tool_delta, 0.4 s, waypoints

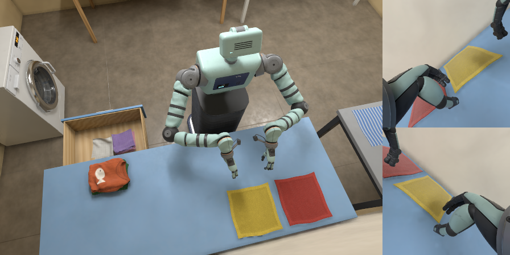R 231 1216 317, 17 98 -10, 22 -14 -97, 37, tips 12 15 105, 18 64 105, 4 64 105. L 406 1215 357, -11 98 -16, -22 14 97, 37, tips 13 -14 105, 18 -64 105, 3 -64 106. Base. Camera 2147, 0 90 43, 100 0 0

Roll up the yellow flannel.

R495590585512500503499t500500500i500500500m500500500 L505405589488500499499t500500500i500501500m500501500 B500500500
